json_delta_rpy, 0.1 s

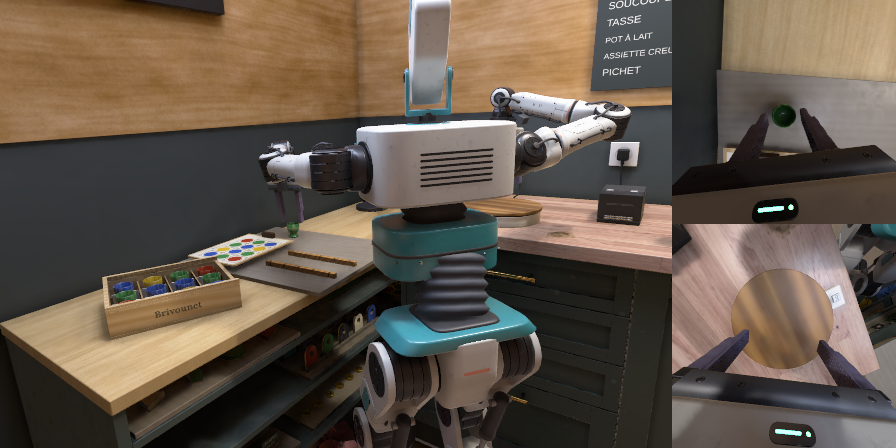R 338 -384 213, 0 0 -100, 0 100 0, 128. L 681 242 82, 14 -10 -98, -59 -81 0, 60. Base. Camera -888 473 457, 94 -24 -25, -26 -97 -5

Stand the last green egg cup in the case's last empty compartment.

{"left": {"position": {"x": 0.0, "y": 0.0, "z": -2.6}}}
